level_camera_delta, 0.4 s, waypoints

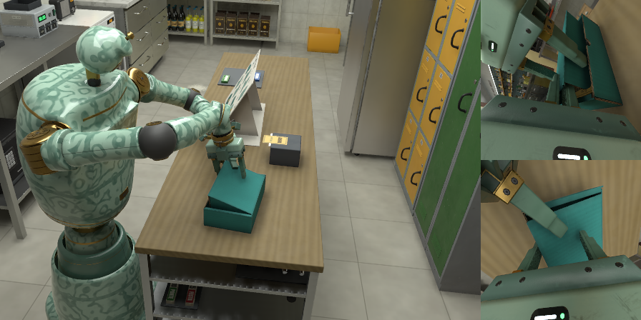R 1 769 1168, 22 97 -5, 94 -23 -25, 70. L 7 764 1200, 29 20 -94, -25 96 12, 7. Base. Camera 858, 2 52 85, 100 -4 0

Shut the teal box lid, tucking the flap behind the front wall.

R491508503498498492499 L499502500504500500515 B500500500
